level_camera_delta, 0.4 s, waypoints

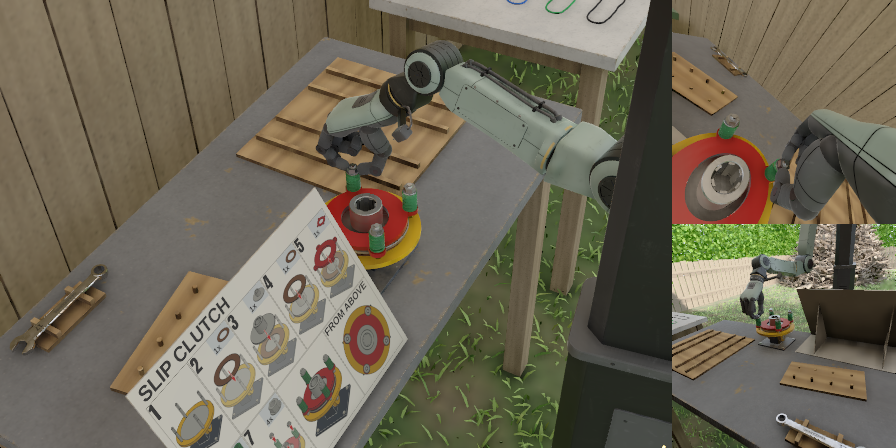R -37 1009 1188, -5 100 2, -91 -6 40, 6, tips 21 37 129, 24 70 130, 8 53 84, -13 49 75. Base. Camera 1149, -4 69 72, 100 6 0

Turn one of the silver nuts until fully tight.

R500500500501533501494t504526485i505478486m500500495r500501496 B500500500
